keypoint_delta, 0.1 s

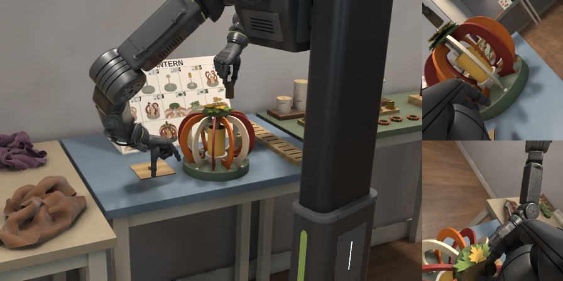R 59 410 1590, 1 100 1, -62 1 -78, 9, tips 13 24 104, 13 54 105, 6 37 54, -9 35 49, -18 34 44. L -120 618 1454, 20 97 16, -74 26 -62, 56, tips 13 7 104, 12 -86 105, 5 -36 62, -8 -33 56, -18 -33 50. Base. Camera 1472, 0 35 94, 100 -1 0

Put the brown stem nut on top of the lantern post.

R468486481489499495507499505t500507498i501493498m500500500r500500500l500500500 L504501502503498503497500497t499500500m500499500r500500500l500500500
